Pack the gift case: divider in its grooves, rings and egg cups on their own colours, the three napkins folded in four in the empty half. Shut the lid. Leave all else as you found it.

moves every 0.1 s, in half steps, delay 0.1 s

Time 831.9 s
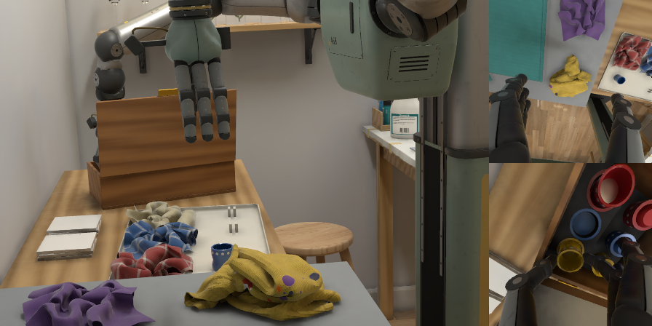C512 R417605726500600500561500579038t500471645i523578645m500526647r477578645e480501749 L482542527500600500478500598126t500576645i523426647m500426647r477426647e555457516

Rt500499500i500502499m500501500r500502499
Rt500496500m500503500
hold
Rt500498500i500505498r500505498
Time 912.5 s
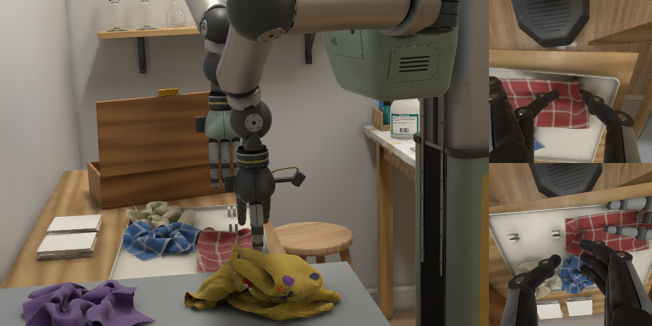C512 R488593645500600498504498400030t500476645i523523647m500523647r477522646e469481705 L501612599500600503505503400034t500527645i523398630m500475647r477398630e508503534

hold
hold
L501502511
L501508522
L501514536
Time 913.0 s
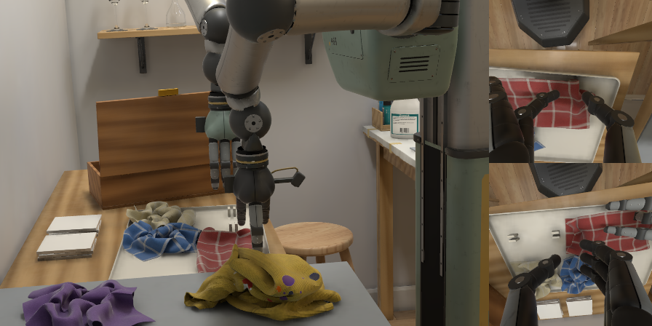C512 R488593645500600498504498400030t500476645i523523647m500523647r477522646e469481705 L500613599500600503505503400034t500527645i523398630m500475647r477398630e507504534

L499518541
L500520534
L501520522
L501514511
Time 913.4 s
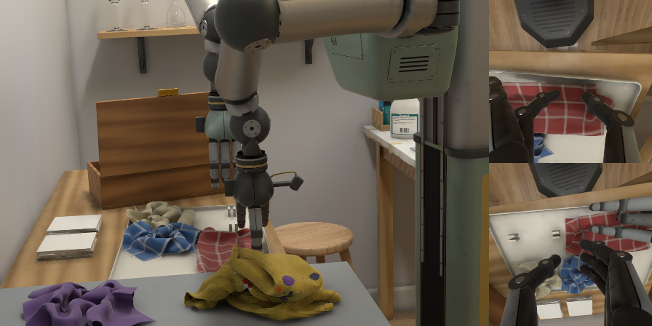C512 R488593645500600498504498400030t500476645i523523647m500523647r477522646e469481705 L500617607500600503505503400034t500527645i523398630m500475647r477398630e503508541

L502510504
hold
hold
hold
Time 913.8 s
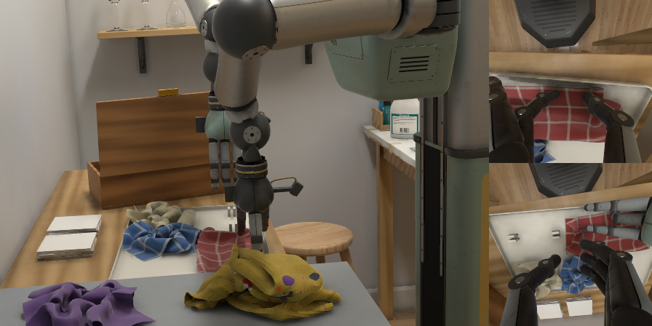C512 R488593645500600498504498400030t500476645i523523647m500523647r477522646e469481705 L500619608500600503505503400034t500527645i523398630m500475647r477398630e502510543

L501500502
L501502502
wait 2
L502502499
L502504499
hold
L503504501
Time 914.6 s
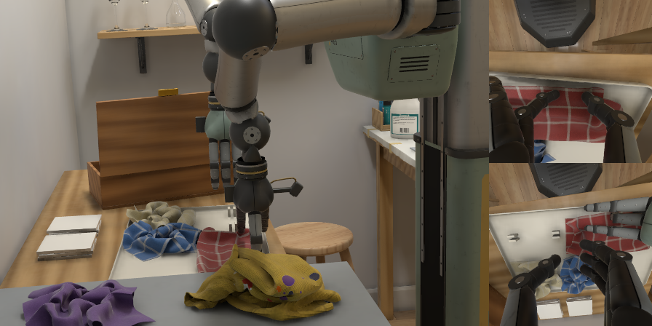C512 R489593645500600498504498400030t500476645i523523647m500523647r477522646e469481705 L500620608500600502505502400034t500527645i523398630m500475647r477398630e502510543

hold
hold
Lt500493501m500504501
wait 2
Lt500492500m500505500
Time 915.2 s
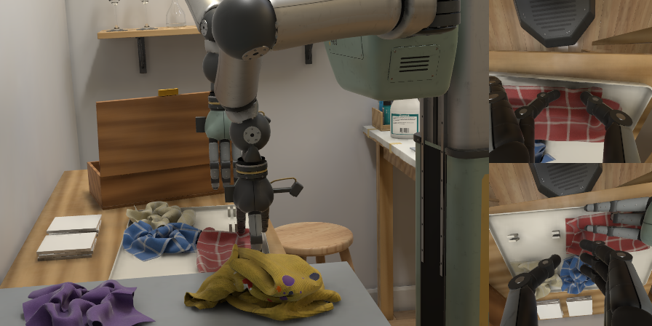C512 R489593645500600498504498400030t500476645i523523647m500523647r477522646e469481705 L500620608500600502505502400028t500523645i523398630m500477647r477398630e502510543

Lt500491500m500505500
Lt500491500m500506500
Lt500491499m500506500
Lm500506499
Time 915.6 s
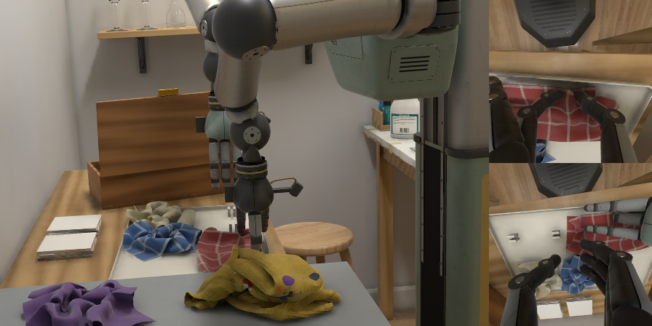C512 R488593645500600498504498400030t500476645i523523647m500523647r477522646e469481705 L500620608500600502505502400014t500514645i523398630m500482647r477398630e502510543

Lm500506499
Lm500506499
Lm500506499
Lm500506499
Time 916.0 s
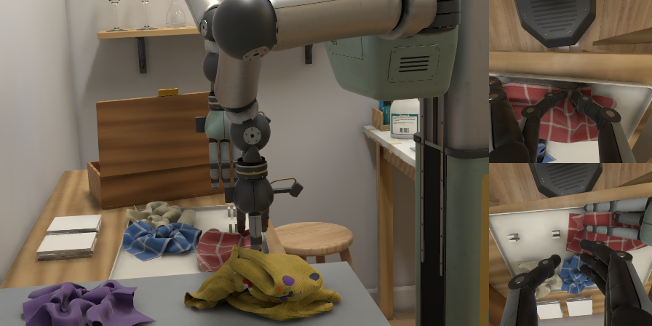C512 R488593645500600498504498400030t500476645i523523647m500523647r477522646e469481705 L500620608500600503505503400003t500509644i523398630m500488646r477398630e502511543

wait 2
L502500499
L499494498
L499486498
L497480499
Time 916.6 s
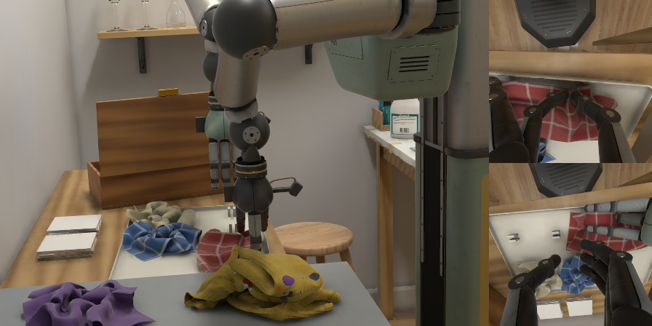C512 R488593645500600498504498400030t500476645i523523647m500523647r477522646e469481705 L500619608500600503505503400001t500509644i523398630m500490647r477398630e502510543

L494474501
L491472500e498472501
L487472498e498476501
L487472498e503480496
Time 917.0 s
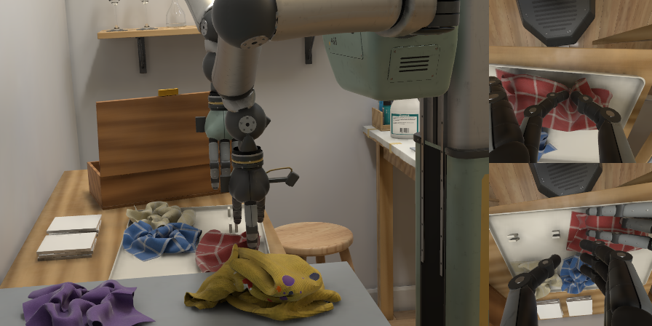C512 R488593645500600498504498400030t500476645i523523647m500523647r477522646e469481705 L498614608500600503505503400001t500509644i523398630m500490647r477398630e502506542

L489476497
L495482498
L498492501
hold
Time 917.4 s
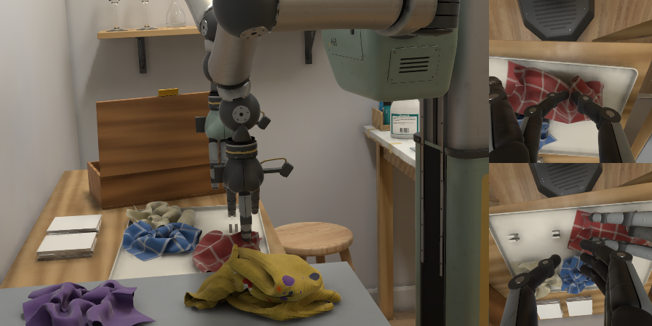C512 R488593645500600498504498400030t500476645i523523647m500523647r477522646e469481705 L496609607500600503505503400001t500509644i523398630m500490647r477398630e503502542

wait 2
R501498506 L501494502
R501496515 L499488503
R501494527 L497482506
R500492534 L495478507
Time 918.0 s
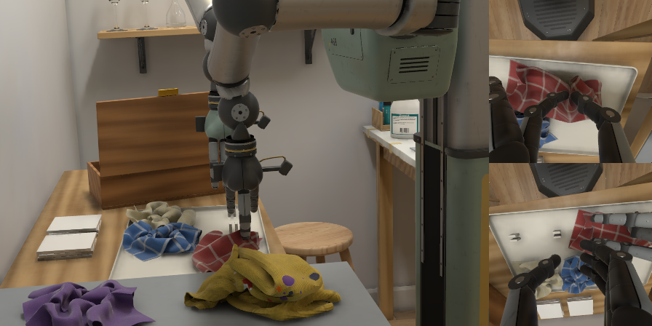C512 R488593646500600498504498400030t500476645i523523647m500523647r477522646e469481706 L495608608500600503505503400001t500509644i523398630m500490647r477398630e503502542

R500492538 L493476508
R499492537 L493476508
R502494529e506492528 L494480506
R501496518 L497486504
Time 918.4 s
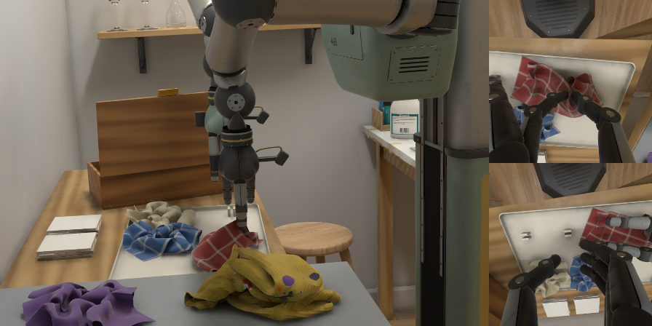C512 R488592654500600498504498400030t500476645i523523647m500523647r477522646e470480715 L494604609500600503505503400001t500509644i523398630m500490647r477398630e502499543

R502496508
hold
hold
hold
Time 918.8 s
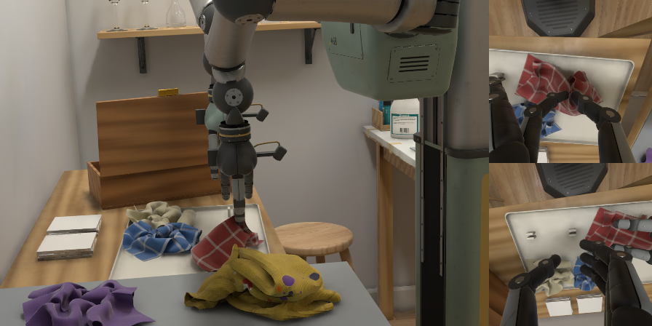C512 R488591656500600498504498400030t500476645i523523647m500523647r477522646e471479717 L493602610500600503505503400001t500509644i523398630m500490647r477398630e502497543

hold
hold
R502500499
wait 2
R502498499
hold
R502498499500498500500t500498500i500502499m500502499r500503500
R502500499500492500500t500497500 L503500501
R500500500500484500500i500502500 L504504500
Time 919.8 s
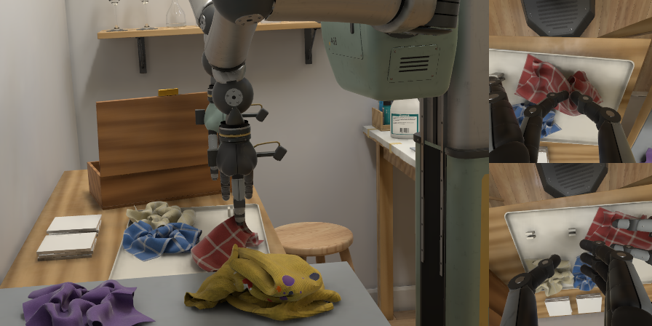C512 R488591656500600498506498400031t500475645i523524647m500524647r477523646e471479717 L493602610500600503505503400001t500509644i523398630m500490647r477398630e502497543

R498500501501474502500 L507510496
R496502500501466502500 L509514495
R496502500500464500500 L512518496
R497502499500464500500 L512518496
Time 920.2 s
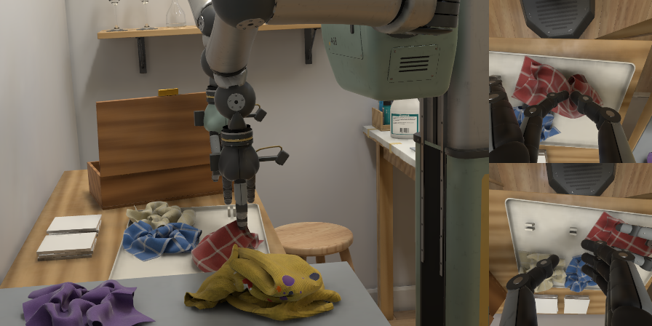C512 R487592656500600498526498404034t500473645i523525647m500525646r477525646e471479717 L494605609500600503505503400001t500509644i523398630m500490647r477398630e502499543

R496502500501464502500e501494493 L513518495
R496502500501462502500 L513518495
R497502499501462502500 L512518496
R497502499500464500500 L510518497
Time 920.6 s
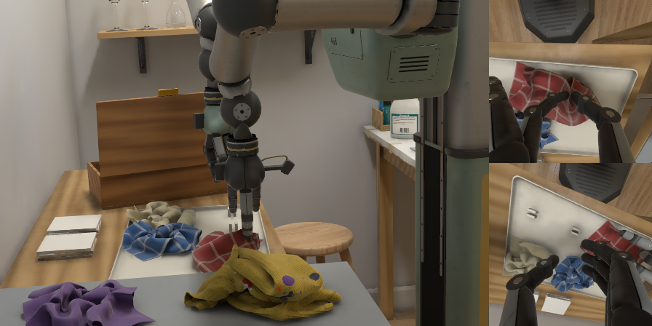C512 R486592656500600499552499415035t500473645i523525647m500525646r477525646e471478716 L497609608500600503505503400001t500509644i523398630m500490647r477398630e503502542

R496502500502464499500 L511518499
R496502500503464501500 L513516500
R496502500501464502500 L512514501
R496502500500462500500e501492497 L511516499e497506504
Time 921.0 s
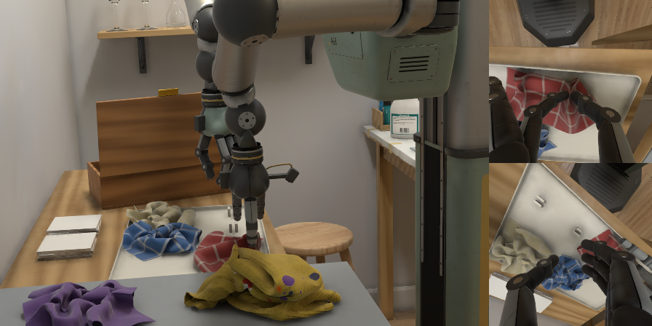C512 R484593656500600500573499432035t500473645i523525647m500525646r477525646e471478715 L499613608500600503505503400001t500509644i523398630m500490647r477398630e503505542

R496502500500462500500 L511516499e498506501
R496502500501464502500 L509514500
R497502499501464502500 L507514501
R497502499501464502500 L504512500
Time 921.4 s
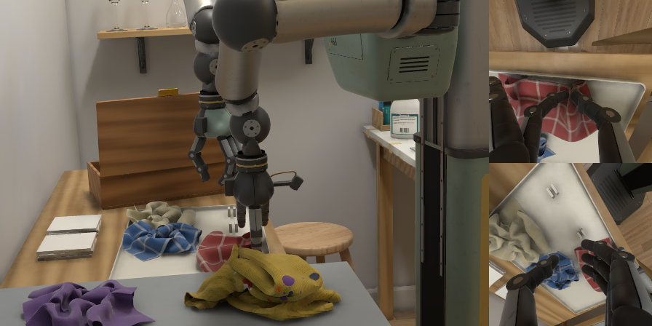C512 R483594656500600500589500455035t500473645i523525647m500525646r477525646e471477714 L500617608500600503505503400001t500509644i523398630m500490647r477398630e502507542

R496502500500464500500 L504510500
R496502500500464500500 L504508500
R497502499501472502500 L503506501
R500500500501480502500 L502504499
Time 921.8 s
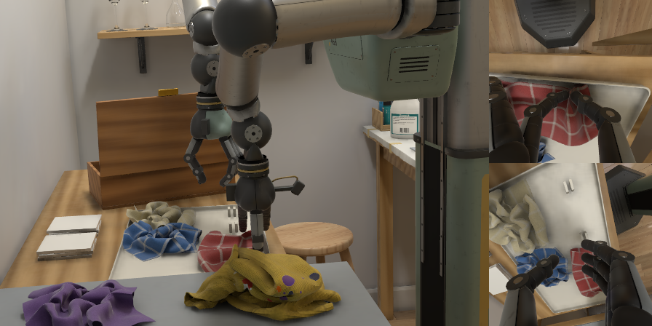C512 R482595656500600500598500480035t500473645i523525647m500525646r477525646e471477714 L501619608500600503505503400001t500509644i523398630m500490647r477398630e502509543

R500500500500490500500 L502502499
hold
hold
R503498501500500500500
hold
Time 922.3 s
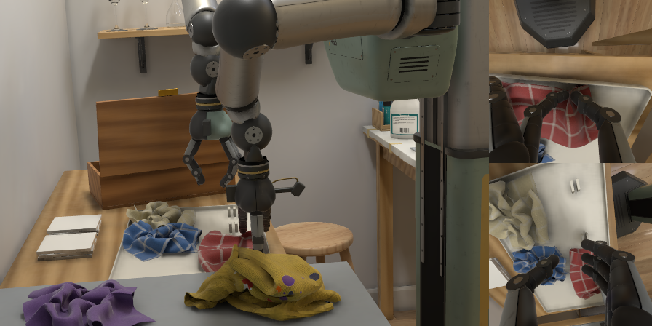C512 R481595656500600500599500487035t500473645i523525647m500525646r477525646e471477713 L501620608500600503505503400001t500509644i523398630m500490647r477398630e502510543

hold
L502500499
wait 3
Lt500508500m500496499
hold
Lt500508500
Lt500509501m500495500
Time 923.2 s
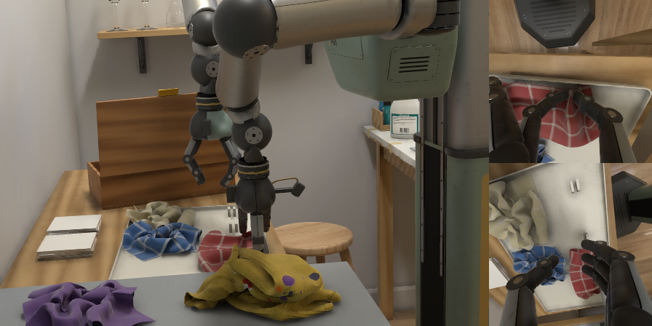C512 R481595656500600500599500487035t500473645i523525647m500525646r477525646e471477714 L501620608500600503505503400007t500513644i523398630m500489646r477398630e502510543

Lt500510501m500494500
Lt500510501m500494501
Lt500511501m500494501
Lt500511500m500493500
